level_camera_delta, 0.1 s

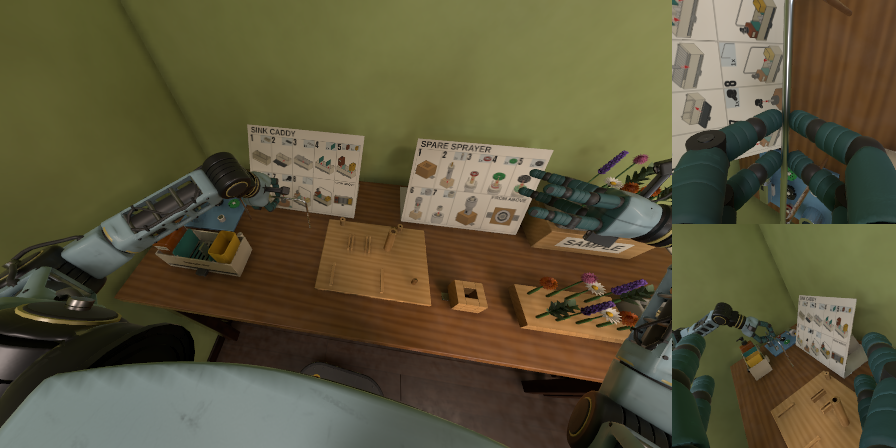R 348 276 274, -84 7 54, 52 41 75, 112, tips 19 -66 131, 19 66 131, -19 66 131, -19 -66 131. L -190 475 453, 9 83 55, -12 56 -82, 2, tips 18 10 130, 19 -8 131, -19 -9 131, -19 10 131. Base. Camera 696, 0 80 60, 100 0 0

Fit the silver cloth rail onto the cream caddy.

R500500500500500500500 L432495492499500501498t500497499i500505498m500505498r500494498 B500500500
